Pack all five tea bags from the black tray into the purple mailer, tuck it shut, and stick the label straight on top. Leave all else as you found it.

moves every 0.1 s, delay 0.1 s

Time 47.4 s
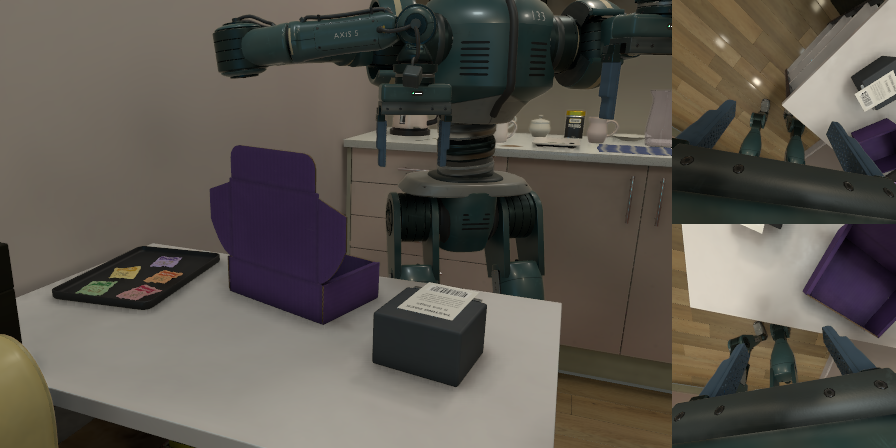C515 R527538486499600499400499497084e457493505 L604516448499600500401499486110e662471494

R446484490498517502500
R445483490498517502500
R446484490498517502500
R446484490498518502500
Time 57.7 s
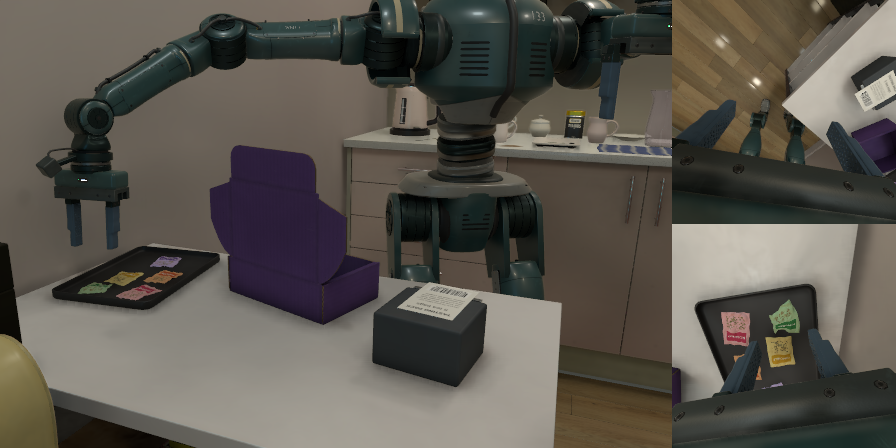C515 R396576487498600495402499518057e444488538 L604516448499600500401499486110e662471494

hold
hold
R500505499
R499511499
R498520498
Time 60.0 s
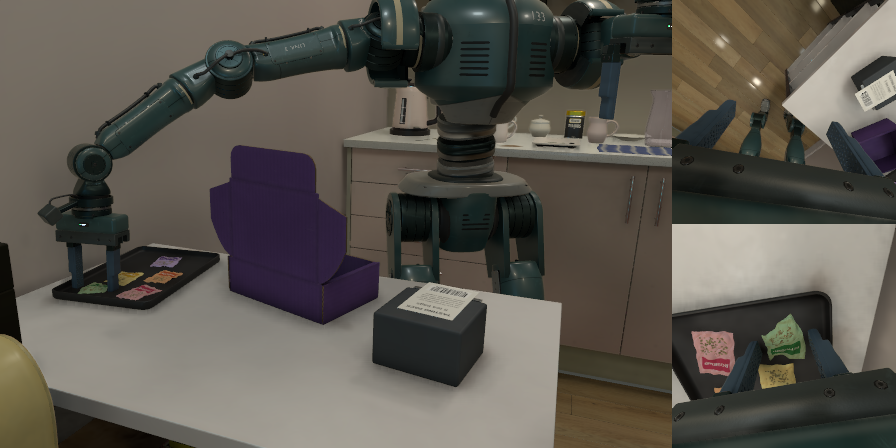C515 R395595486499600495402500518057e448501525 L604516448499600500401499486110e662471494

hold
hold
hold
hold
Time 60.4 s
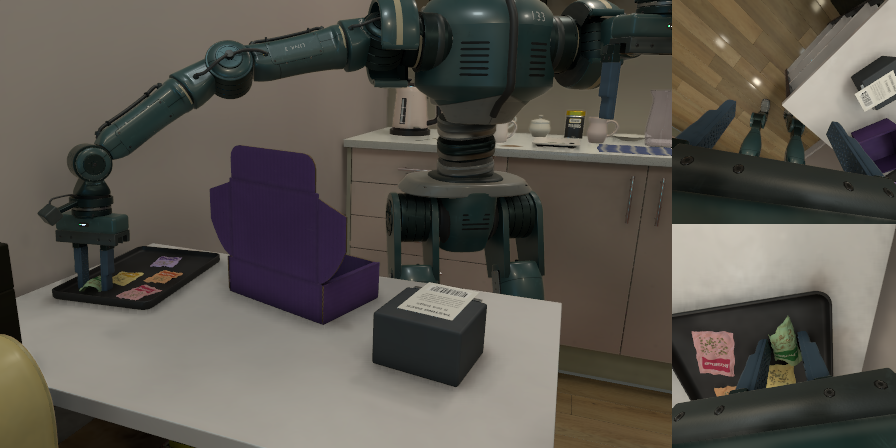C515 R395595486499600495402500518029e448501525 L604516448499600500401499486110e662471494

hold
hold
R500499500
R500496500
R500492500
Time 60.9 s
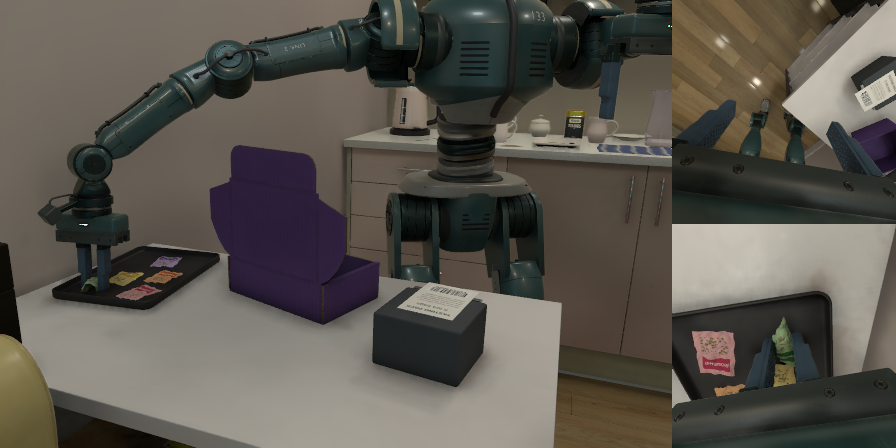C515 R395594486499600495402500518021e448501525 L604516448499600500401499486110e662471494

R500484501
R500475502
R500468502
R501467502
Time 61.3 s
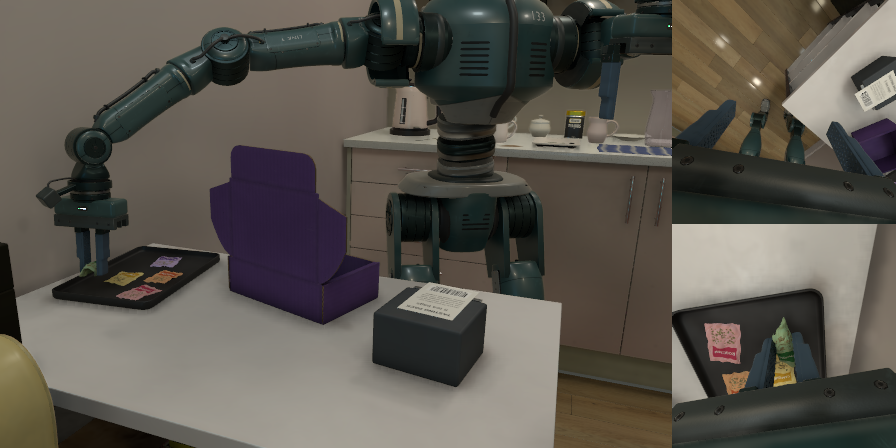C515 R395586486499600495402500518021e446495529 L604516448499600500401499486110e662471494

R501474502
R500483501
R500492500
R500497500
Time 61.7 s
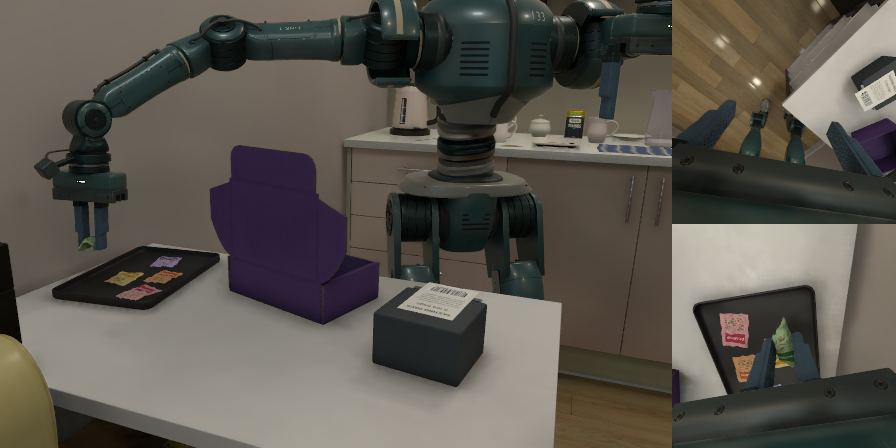C515 R395576487499600495402500518021e444488536 L604516448499600500401499486110e662471494

hold
hold
R506498503500501500497
R514495506500502500496
R524490512498504501500
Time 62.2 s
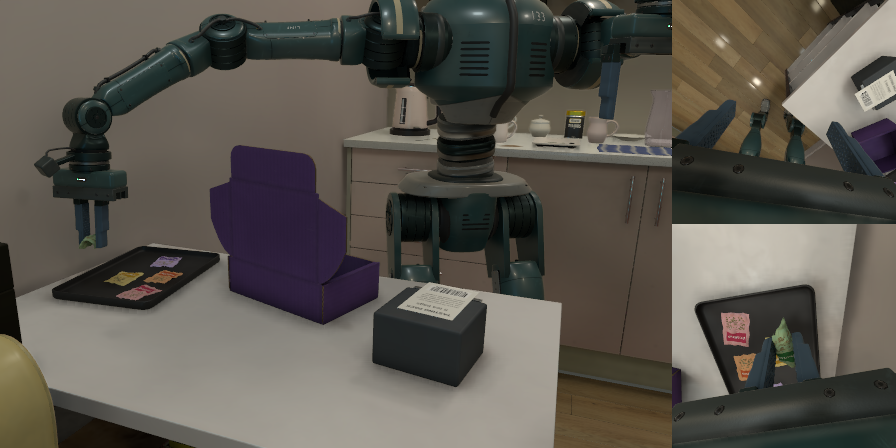C515 R396575487499600495402500518020e444487538 L604516448499600500401499486110e662471494

R534487516497506501497
R541484519497507500500
R544484519498507500497
R545484521498508500500
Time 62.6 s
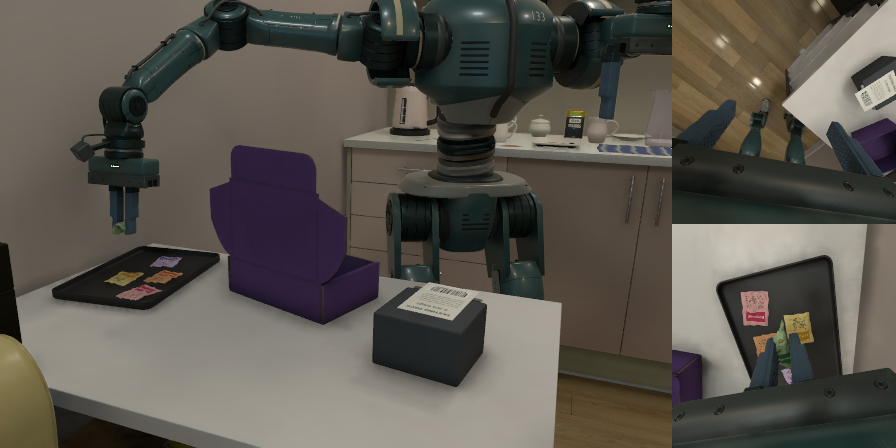C515 R409570493496600492404499526014e444477554 L604516448499600500401499486110e662471494

R544484522497508500497
R542487526497507500500e513475532
R540492528498507500500e513480529
R538498524498508500500
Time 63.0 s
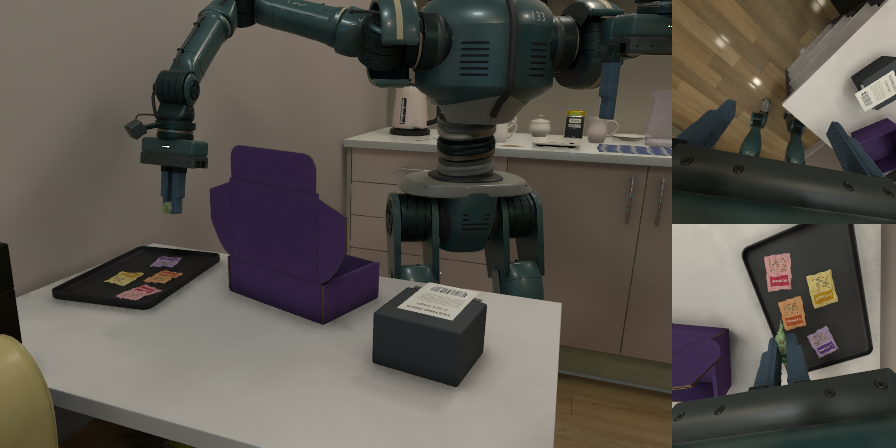C515 R428563503493599488407498537008e448465568 L604516448499600500401499486110e662471494

R537503516497508500500
R537509501497507500500
R539513486498507501500
R541515476498508501500e487520478
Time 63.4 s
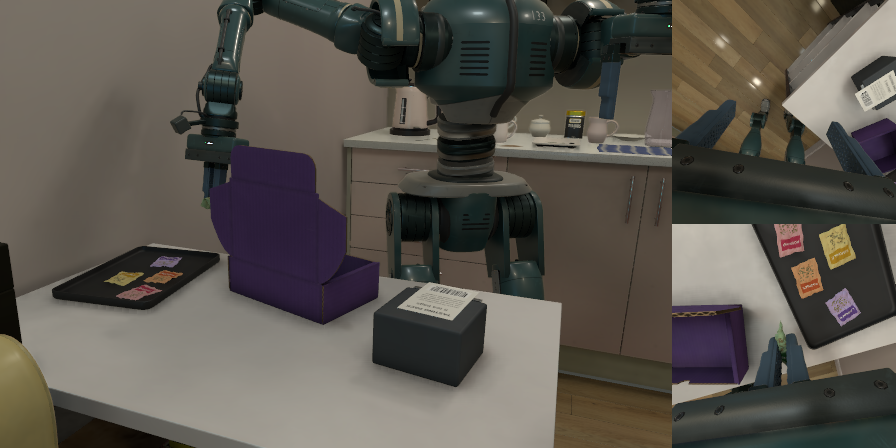C515 R444564509491598485412499547008e452460573 L604516448499600500401499486110e662471494

R541515471498508500500
R540515470497508500500
R538516471497508501500
R531521474498507501500
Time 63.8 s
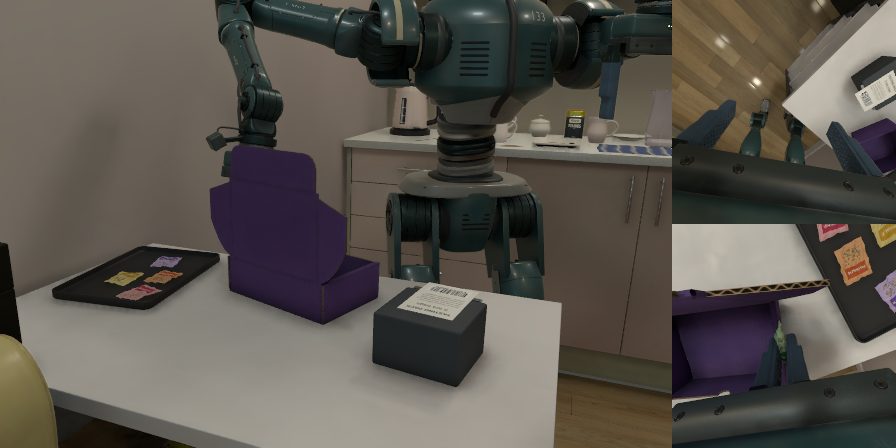C515 R461570498487598483418499557008e446470561 L604516448499600500401499486110e662471494

R522526479499505500500
R509531485
R501534490499501500500
R497531493
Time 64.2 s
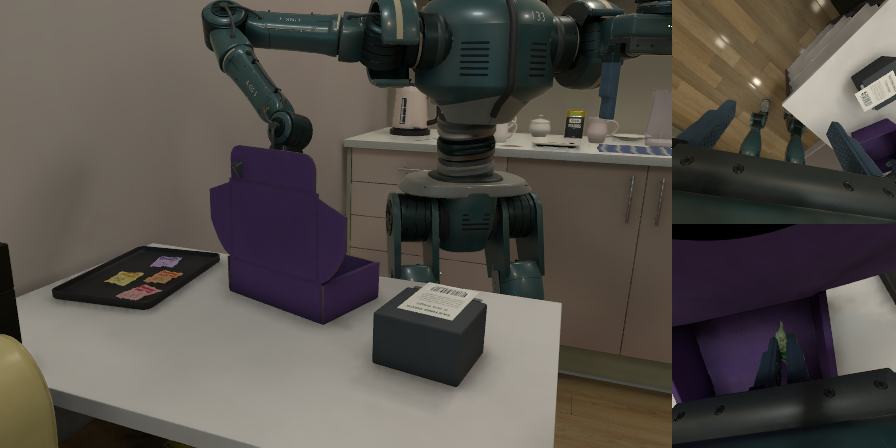C515 R471581489485597482422499563008e443482546 L604516448499600500401499486110e662471494

R496525495
R497516497
R498509498500500500534
R500504499
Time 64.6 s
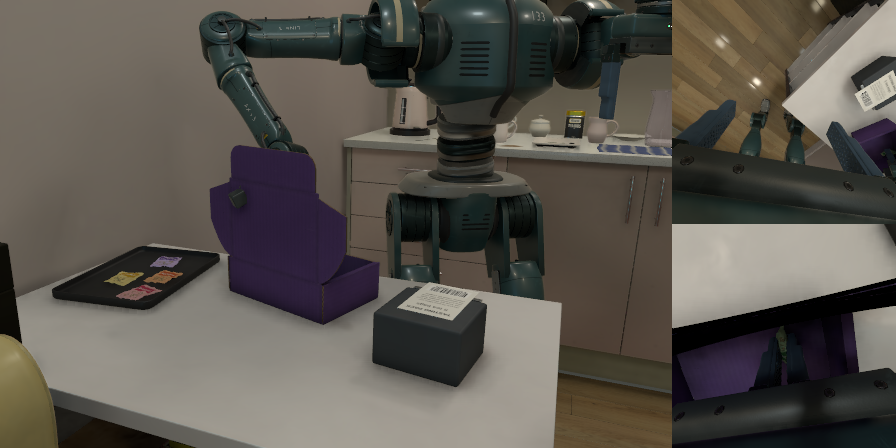C515 R469592486485597481422500563008e444487539 L604516448499600500401499486110e662471494

R500501500
hold
hold
hold
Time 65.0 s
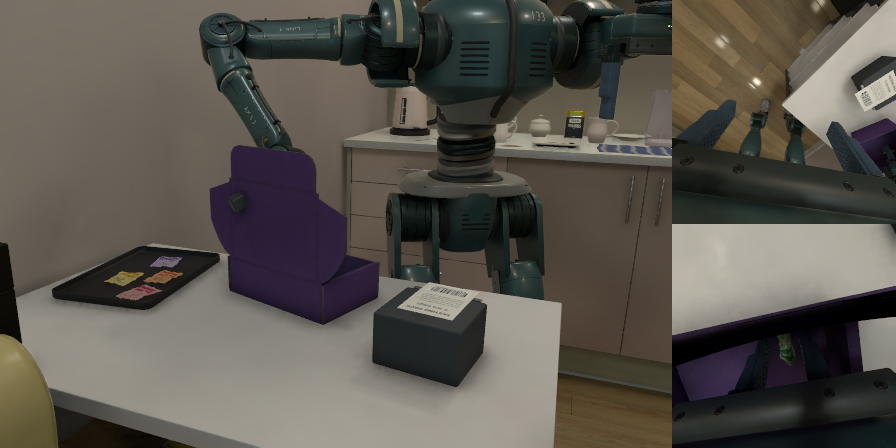C515 R469593486485597481422500563040e444488538 L604516448499600500401499486110e662471494

hold
hold
R501494501
R502486503
R504475505
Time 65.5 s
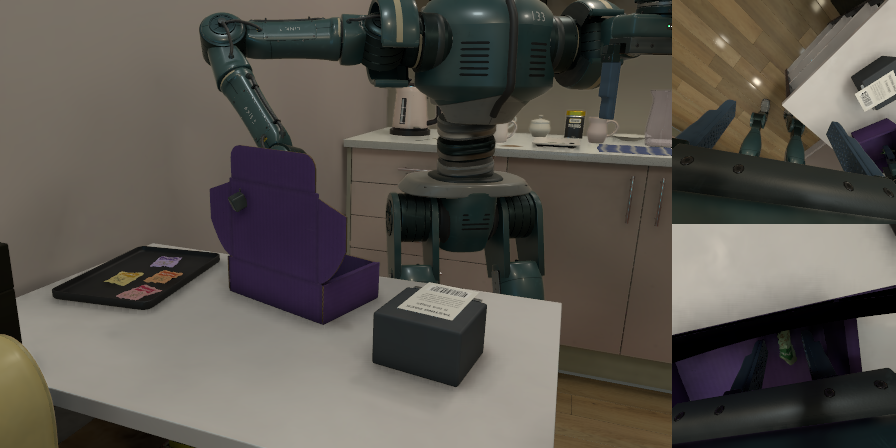C515 R469592486485597481422500563042e444487539 L604516448499600500401499486110e662471494

R504466508500500500516
R498464512501500499500
R490467516501499499500e501478535
R479475521502498499500
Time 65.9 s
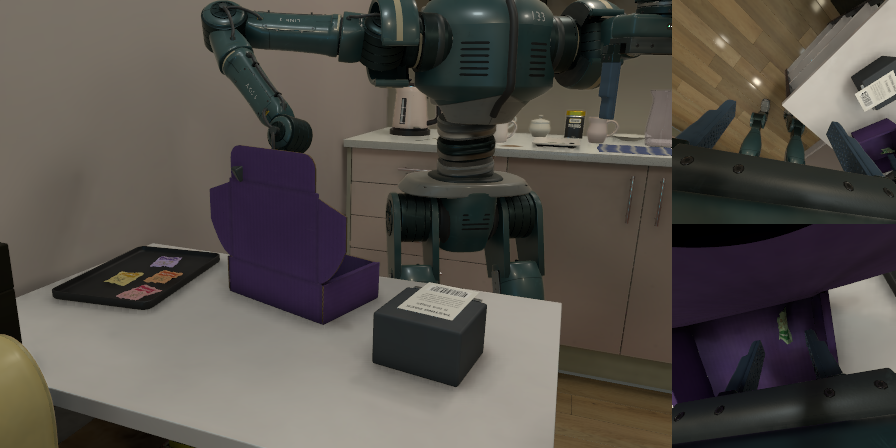C515 R470579490485597482422500563054e443480548 L604516448499600500401499486110e662471494

R469482526503498499500
R462485529503498498500
R460486530503497498500
R459487530503497498500e514476528
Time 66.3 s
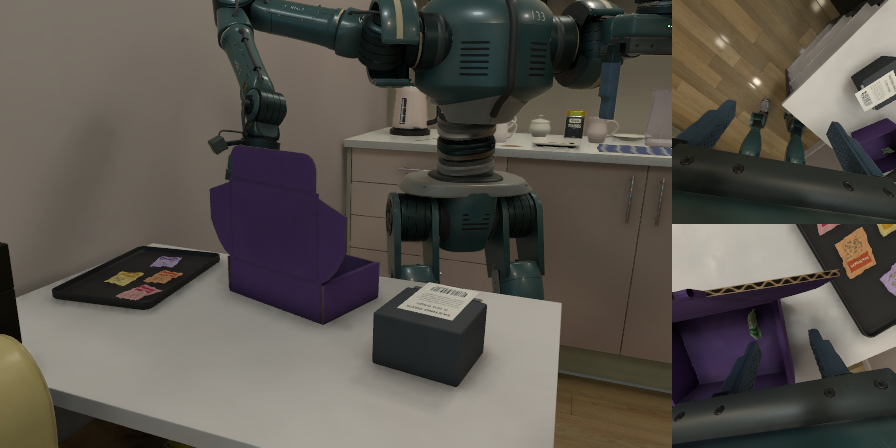C515 R458570500488598485420499561058e446468564 L604516448499600500401499486110e662471494

R459487530503497499500e513482525
R460488525503497499500e510488518
R461490517503497498500e506494512
R464494501504497498500e498505498
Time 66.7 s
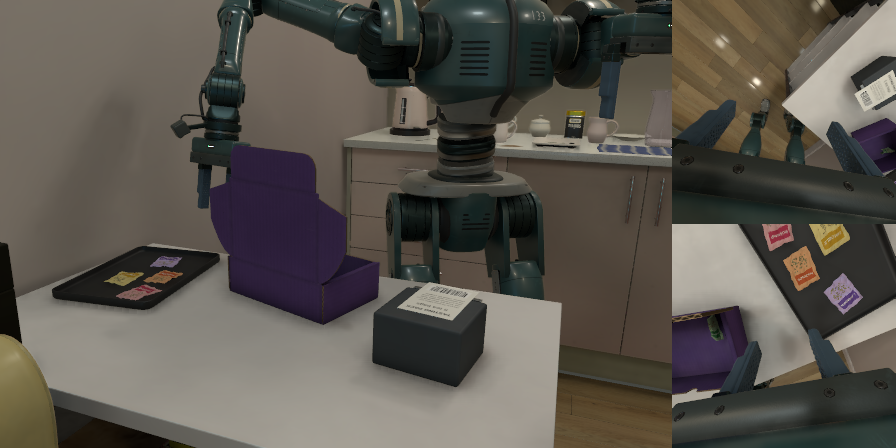C515 R441564513491599489418499557058e452460574 L604516448499600500401499486110e662471494

R467497484504497498500
R472504470504497498500
R476511461503497498500
R481518458503497498500
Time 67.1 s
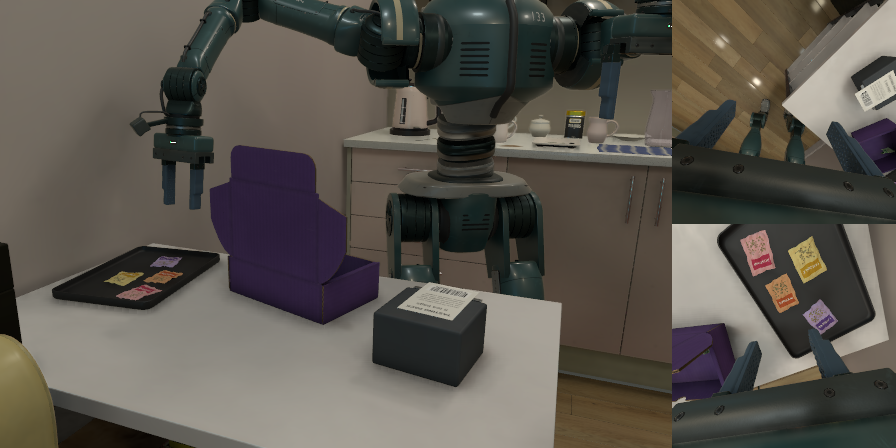C515 R427563508495600494416500554058e449465569 L604516448499600500401499486110e662471494

R483521457503497499500
R485521460503497499500
R486519464503498499500
R490515473502498499500
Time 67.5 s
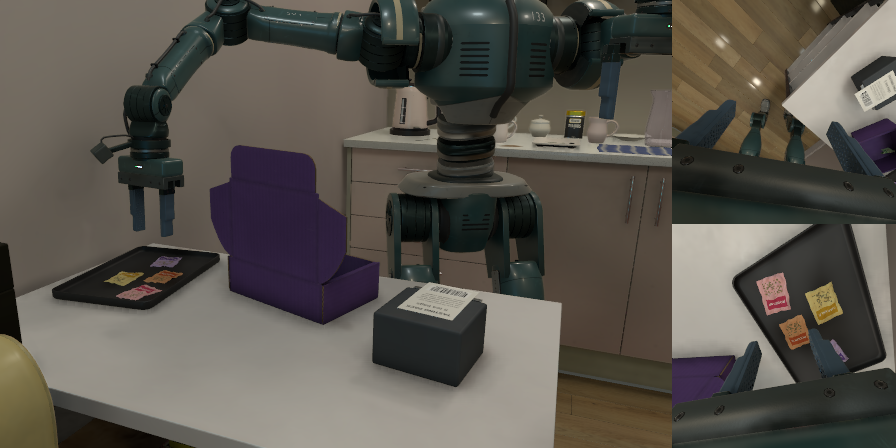C515 R419572490499600498413500550058e444478550 L604516448499600500401499486110e662471494

R493510483
R497504492
hold
hold
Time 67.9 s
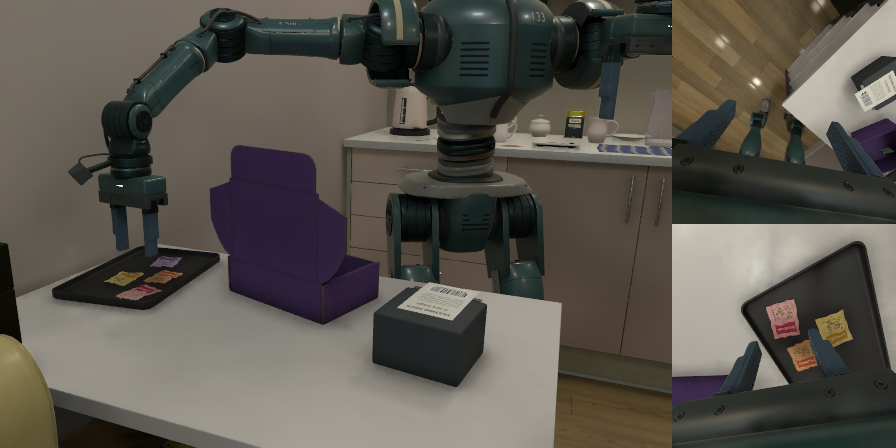C515 R416576482500600500412500548058e444485541 L604516448499600500401499486110e662471494

R499500500
hold
hold
R500505500
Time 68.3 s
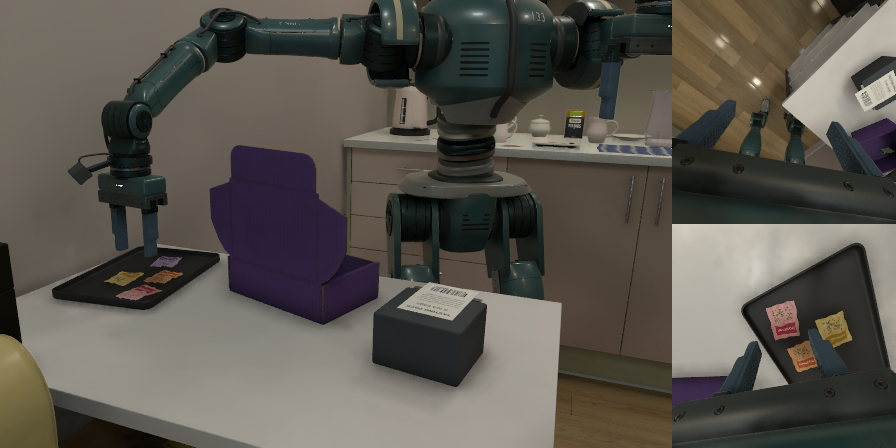C515 R416576481500600500412500548058e444485541 L604516448499600500401499486110e662471494

R500511499
R499519497500501500500
R498525497
R498528498
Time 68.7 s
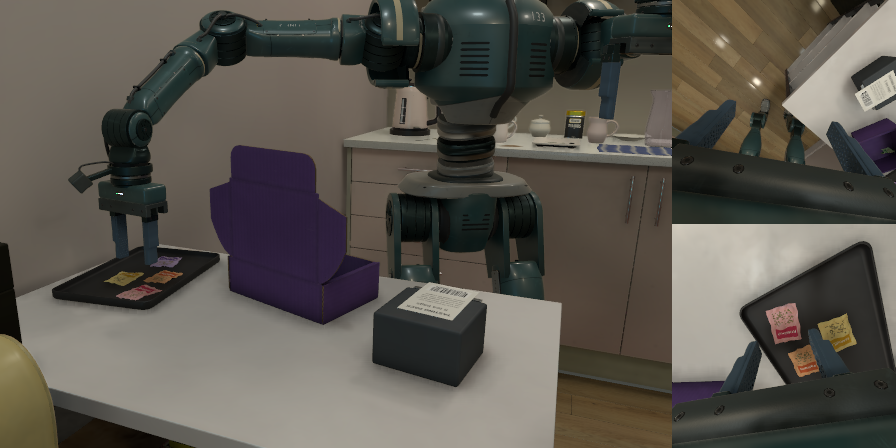C515 R415581481500600500413500549058e444487538 L604516448499600500401499486110e662471494

R498526498500501501500
R499521499
R500516499
R500510500
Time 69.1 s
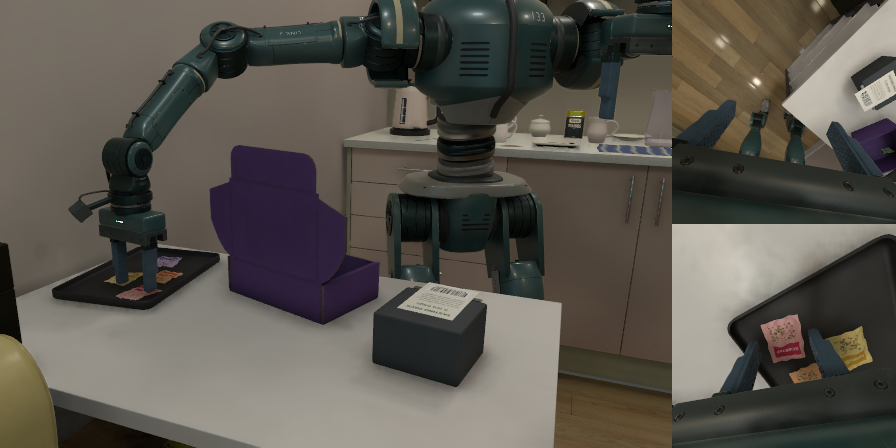C515 R415592480500600500413500550058e445492532 L604516448499600500401499486110e662471494

R500505500
R500502500
hold
hold
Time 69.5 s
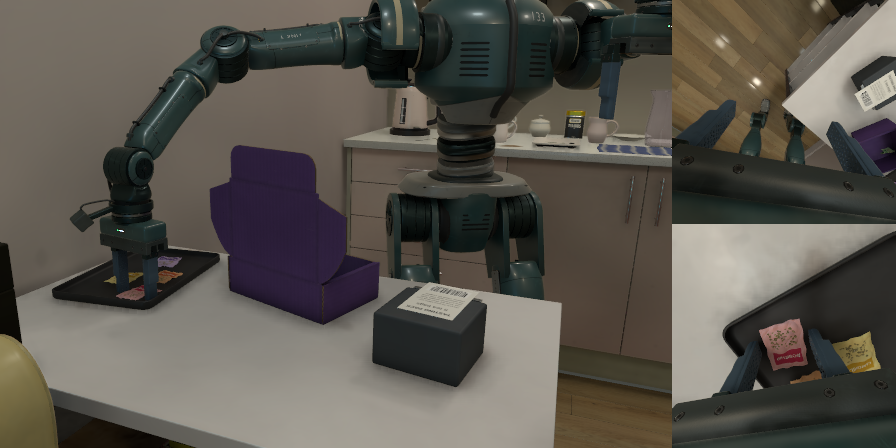C515 R415595480500600500413500550058e446494531 L604516448499600500401499486110e662471494

R500500500500500500463
hold
hold
hold
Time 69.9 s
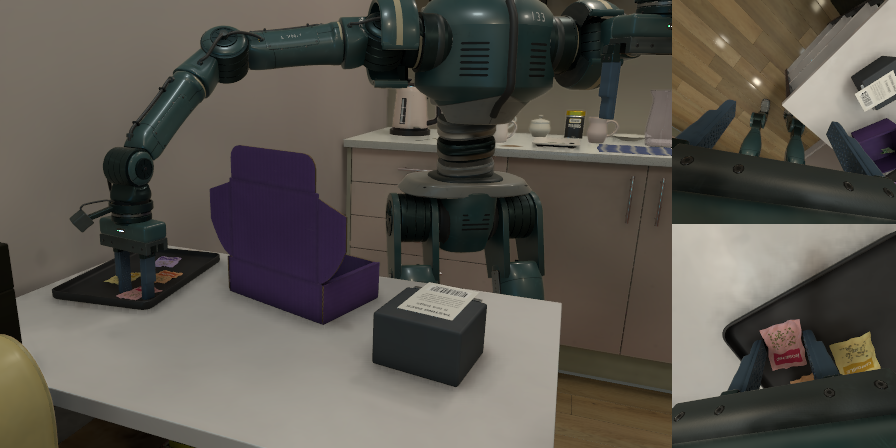C515 R415595480500600500413500550041e446494531 L604516448499600500401499486110e662471494

hold
hold
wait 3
R500497500
R500492500
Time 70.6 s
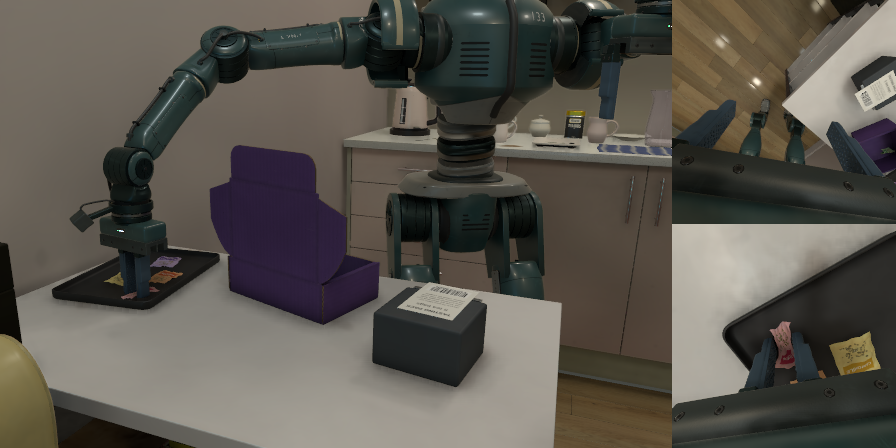C515 R415595480500600500413500550021e446494531 L604516448499600500401499486110e662471494

R500484500
R500476500
R500469500
R500468500
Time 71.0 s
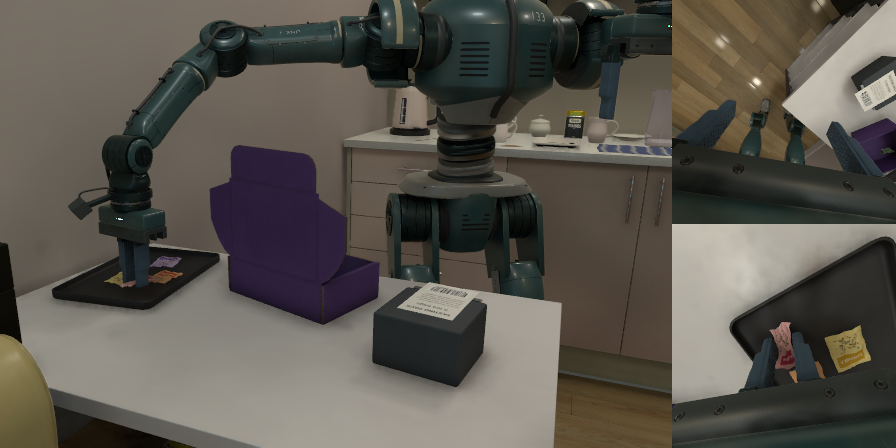C515 R415588480499600500413499550021e445490534 L604516448499600500401499486110e662471494

R500474500
R500483500
R500492500
hold
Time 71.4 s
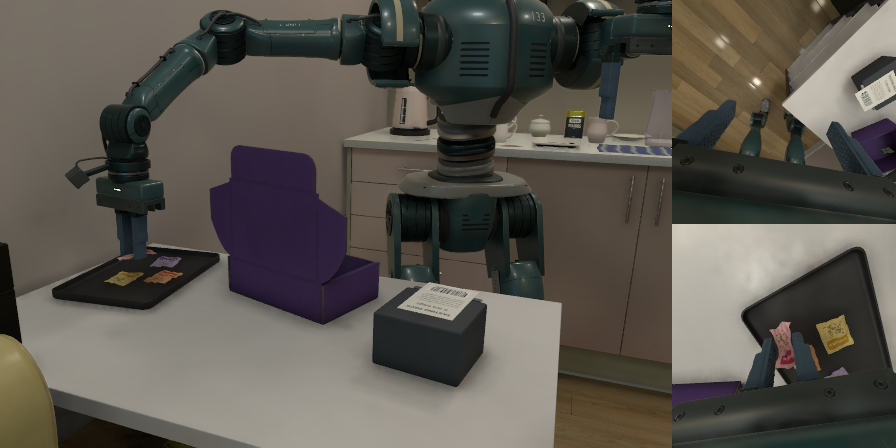C515 R415577480499600500413499550021e444486539 L604516448499600500401499486110e662471494

R500500500
hold
R501499501500500500497
R503494504500500500496
R505488509
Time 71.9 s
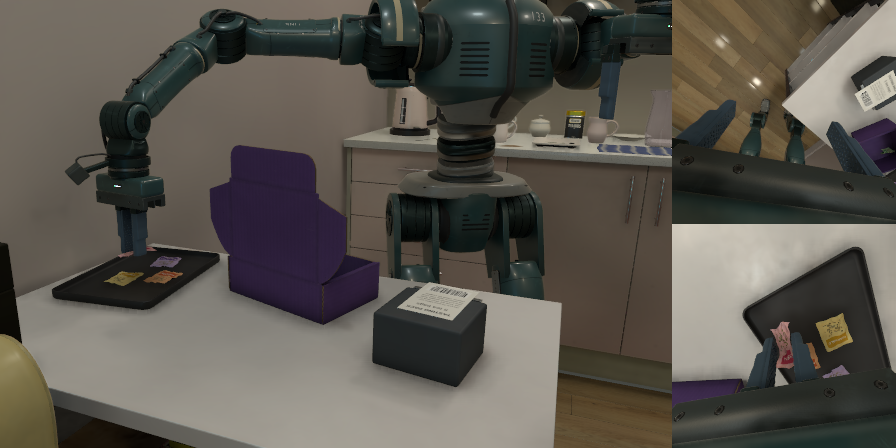C515 R415576480499600500413499550018e444485540 L604516448499600500401499486110e662471494

R508478517499501500500
R511468525498502501500e500477538
R513462529497502501500
R515461531498502501500
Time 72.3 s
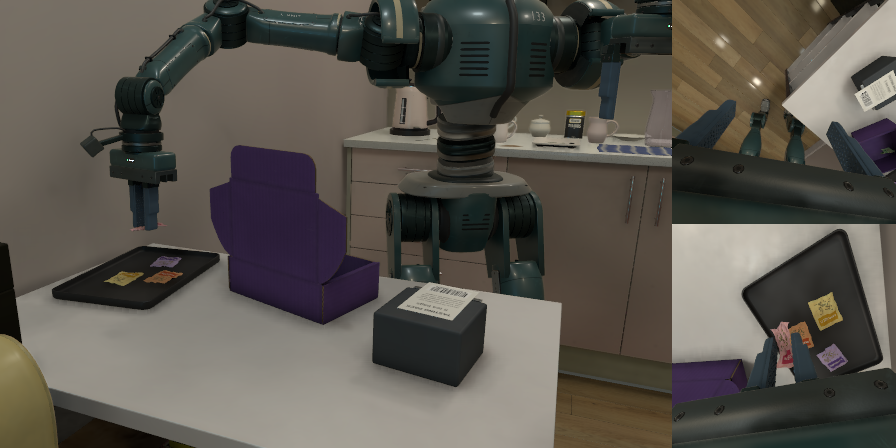C515 R419565488498600498414499551018e444478550 L604516448499600500401499486110e662471494

R515460531498502501500
R515461531498502501500
R518466532498502501500
R521474534498501501500
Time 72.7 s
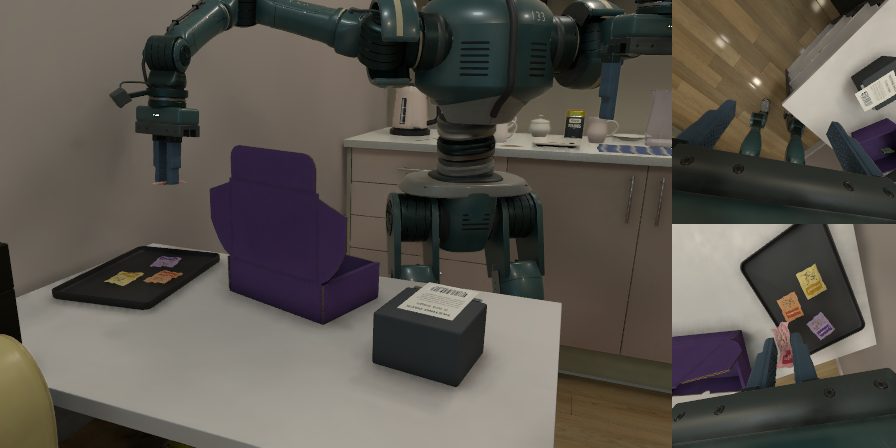C515 R426548502495600494416499554018e448466569 L604516448499600500401499486110e662471494

R526487530498501501500
R531499523498502501500e517490527
R535509507498502501500e508496512
R536515491498502501500e497500495
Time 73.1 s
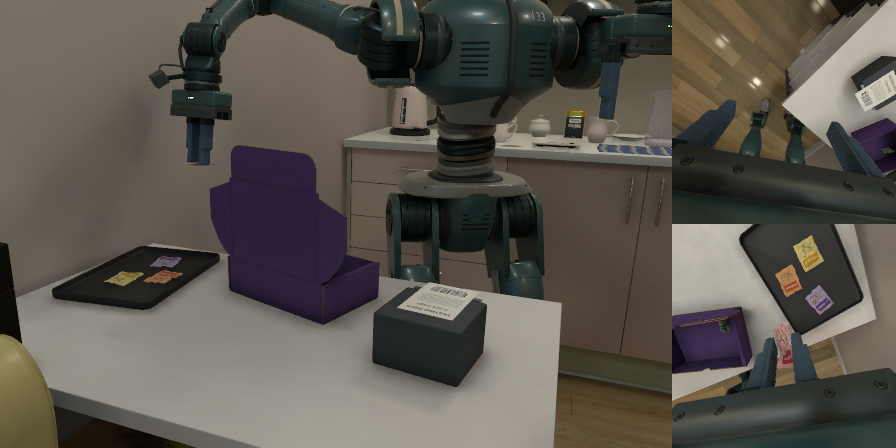C515 R438544513492599491417499556018e457459584 L604516448499600500401499486110e662471494

R537520479498502500500e488504480
R539522472498502500500e483510470
R540523470498502501500e481515464
R539522470498502501500e481521462
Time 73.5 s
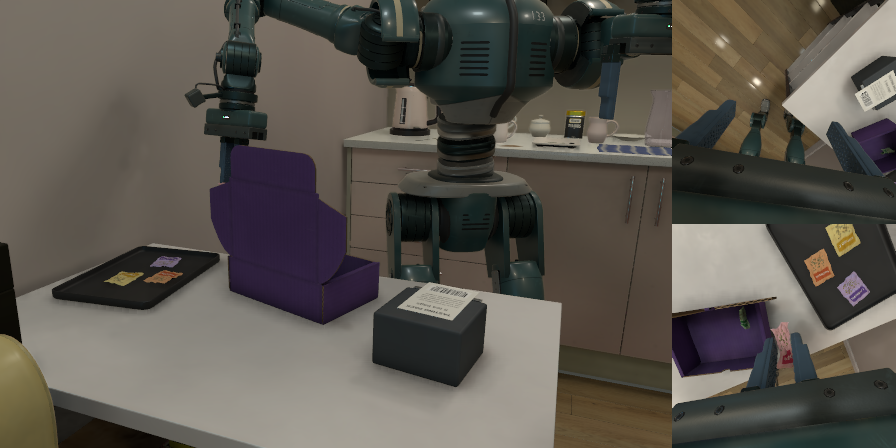C515 R454552504491599488418499558018e453461577 L604516448499600500401499486110e662471494

R538522470498502501500
R538522470498502501500
R539523470498502501500
R540522470497502501500
